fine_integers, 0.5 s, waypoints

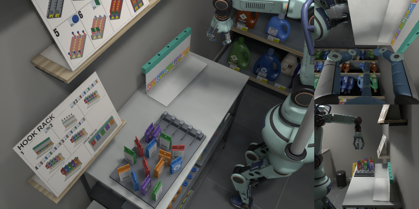R 413 -4 1262, -1 -24 -97, 85 -52 12, 38, tips 0 -27 146, 23 14 147, -23 13 147. Base. Camera 107 1094 2184, 31 -53 -79, -86 -50 0
41263,-361,126165,25619,14153,-1873,3782,0,-2680,14640,2321,1353,14656,-2347,1346,14676,0,0,0

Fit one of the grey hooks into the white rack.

47514,12268,112067,25843,13840,-1874,3793,0,-2690,14639,2296,1356,14690,-2382,1357,14686,3,-15,0
